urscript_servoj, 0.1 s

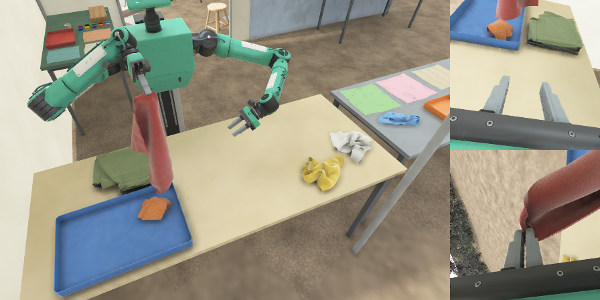R joints 94 34 -56 124 58 -102 155, 558 -106 1339, 80 16 -58, -57 -10 -82, 4. L joints 47 68 -57 110 129 -56 -71, 511 227 1020, 2 -87 -49, -100 -3 1, 45. Torso joints 690. Base. Camera 1407 -114 1870, -66 22 -72, 34 94 -2
servoj([1.6353, 0.6019, -0.9716, 2.1729, 1.0188, -1.7870, 2.7136]) # right
rq_move(246) # right
servoj([0.8242, 1.1937, -1.0020, 1.9130, 2.2517, -0.9708, -1.2336]) # left
rq_move(151) # left
set_torso([0.690])
set_base([0.000, 0.000, 0.0000])

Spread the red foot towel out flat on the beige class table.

servoj([1.6329, 0.6066, -0.9715, 2.1749, 1.0155, -1.7829, 2.7105]) # right
rq_move(255) # right
servoj([0.8259, 1.1906, -1.0029, 1.9124, 2.2492, -0.9702, -1.2310]) # left
set_base([-0.012, 0.053, 0.0025])
